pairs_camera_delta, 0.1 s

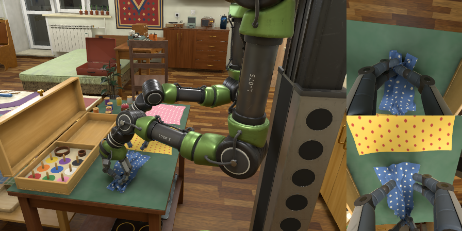R -146 117 1039, -1 91 41, 99 7 -12, 35, tips 0 -26 145, 12 25 146, -12 25 146. L -198 218 899, -1 91 42, -99 -7 12, 0, tips 0 -10 139, 12 -19 145, -12 -19 145. Base. Camera 1371, 1 -91 -42

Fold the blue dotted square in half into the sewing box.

R: position x=-2 y=+3 z=+3 rotation rx=+0.1 ry=-0.2 rz=+0.4 grip=-2 thumb thumb_x=+0 thumb_y=+2 thumb_z=+0 index index_x=+0 index_y=-2 index_z=+0 middle middle_x=+0 middle_y=-2 middle_z=+0 | L: position x=+0 y=+0 z=+0 thumb thumb_x=+0 thumb_y=-17 thumb_z=-12 index index_x=+0 index_y=+19 index_z=-7 middle middle_x=+0 middle_y=+20 middle_z=-8 | base forward=+0 left=+0 turn_left=+0.0
